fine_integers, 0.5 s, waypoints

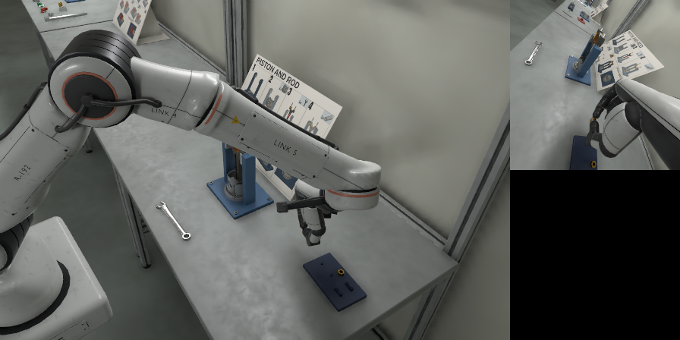R 614 -211 100, 0 1 -100, 51 86 1, 0, tips 24 51 154, 26 79 157, 9 63 91, -14 60 82, -31 58 74. Base. Camera 127 -633 778, 49 62 -62, 78 -62 0
61396,-21127,10002,-8236,-30284,-151,0,2430,5081,15423,2617,7921,15686,925,6330,9143,-1424,6000,8153,-3071,5840,7399,0,0,0

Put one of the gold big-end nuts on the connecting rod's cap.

62393,-5844,21709,-4399,-31006,-225,0,2430,5343,15305,2684,7541,15487,922,6260,9119,-1439,6010,8124,-3015,5840,7398,-1,-3,-1
